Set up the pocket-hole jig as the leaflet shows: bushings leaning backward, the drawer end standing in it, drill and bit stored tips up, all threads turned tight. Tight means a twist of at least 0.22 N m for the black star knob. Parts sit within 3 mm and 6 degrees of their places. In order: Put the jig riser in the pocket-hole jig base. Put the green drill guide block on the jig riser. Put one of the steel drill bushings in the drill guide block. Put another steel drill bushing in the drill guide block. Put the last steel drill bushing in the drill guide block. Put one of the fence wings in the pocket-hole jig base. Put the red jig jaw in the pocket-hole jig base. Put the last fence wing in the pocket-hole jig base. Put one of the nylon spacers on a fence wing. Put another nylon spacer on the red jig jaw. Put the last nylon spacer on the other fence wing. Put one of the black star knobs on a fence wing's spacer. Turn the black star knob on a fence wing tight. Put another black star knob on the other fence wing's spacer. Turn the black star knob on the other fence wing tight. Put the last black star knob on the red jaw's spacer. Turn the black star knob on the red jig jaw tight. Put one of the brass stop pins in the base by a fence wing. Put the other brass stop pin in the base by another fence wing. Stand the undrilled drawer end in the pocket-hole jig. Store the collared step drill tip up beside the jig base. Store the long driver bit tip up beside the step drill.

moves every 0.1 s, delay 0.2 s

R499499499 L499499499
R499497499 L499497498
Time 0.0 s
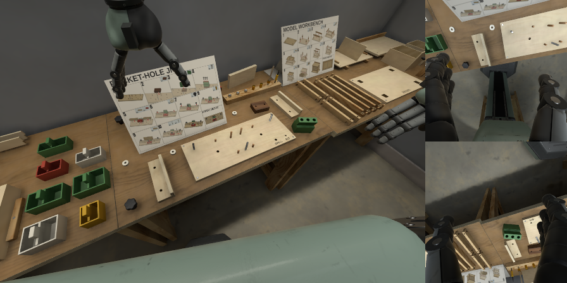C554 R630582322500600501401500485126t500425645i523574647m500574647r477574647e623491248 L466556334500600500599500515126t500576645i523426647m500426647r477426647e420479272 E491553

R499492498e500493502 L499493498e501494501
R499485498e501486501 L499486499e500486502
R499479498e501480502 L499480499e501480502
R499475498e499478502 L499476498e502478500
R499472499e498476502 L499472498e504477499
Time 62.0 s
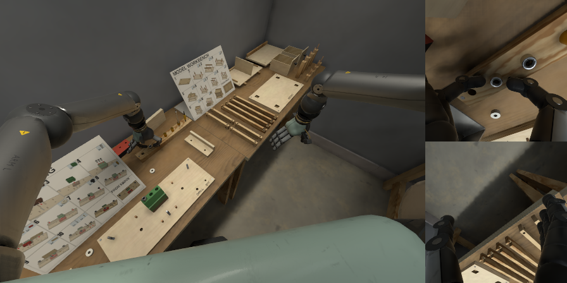C554 R591652362500600500401500485126t500425645i523574647m500574647r477574647e621545304 L420674370499600499599501515027t500523629i523398629m500478630r477397629e411564306 E491553

hold
L499500498
L500501498
L500502498
L499502498
L499502498
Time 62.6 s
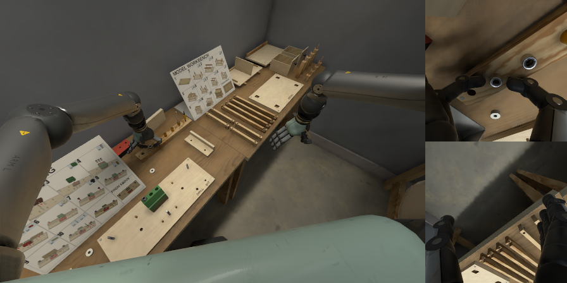C554 R591652362500600500401500485126t500425645i523574647m500574647r477574647e621545304 L420675370499600499599501515027t500523629i523398629m500478630r477397629e411564306 E491553

L499502498
L499499498
hold
hold
hold
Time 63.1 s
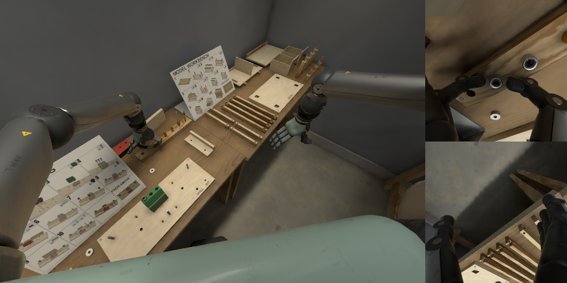C554 R591652362500600500401500485126t500425645i523574647m500574647r477574647e621545304 L420675370499600499599501515027t500523629i523398629m500478630r477397629e411564306 E491553

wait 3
Lt500496500m500504500
Lt500495500m500505500
hold
Lm500505500
Lt500497500m500505500
Lm500505500
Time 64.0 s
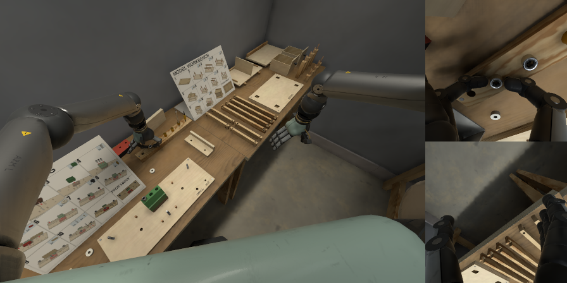C554 R591652362500600500401500485126t500425645i523574647m500574647r477574647e621545304 L420675370499600499599501515020t500519629i523398629m500482630r477397629e411564306 E491553

Lt500499500m500501500
L499500498t500500499i500501501m500502498r500502502
Lt500498498i500505504m500505497r500506505
Li500506505m500506497
L500500498t500497499i500506505m500506498r500506505
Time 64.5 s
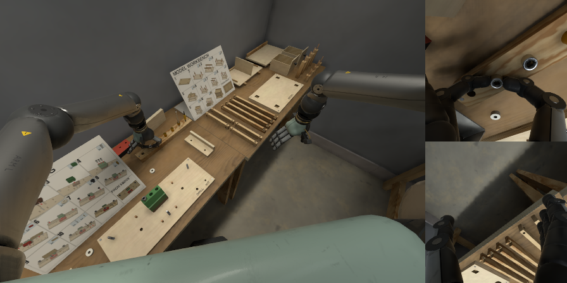C554 R591652362500600500401500485126t500425645i523574647m500574647r477574647e621545304 L420675370499600499599501515015t500518629i523398630m500485630r477397629e411564306 E491553

L500500498t500497499i500506505r500506505
L499501498i500506505r500506505
Li500507505m500506498r500507505
Lr500507505
hold
